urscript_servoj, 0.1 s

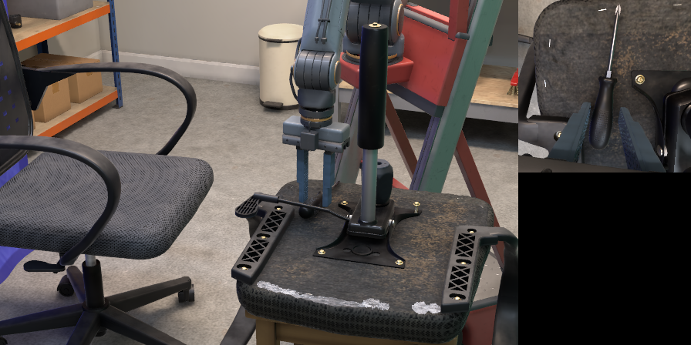R joints -49 30 116 0 33 7, 439 387 661, 1 1 -100, -67 75 0, 41. Torso joints 435. Camera 1140 1846 1443, -34 -85 -41, -93 38 -2
servoj([-0.8485, 0.5184, 2.0312, -0.0020, 0.5805, 0.1207])
rq_move(173)
set_torso([0.435])

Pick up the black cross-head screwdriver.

servoj([-0.8499, 0.5407, 2.0344, -0.0011, 0.5536, 0.1198])
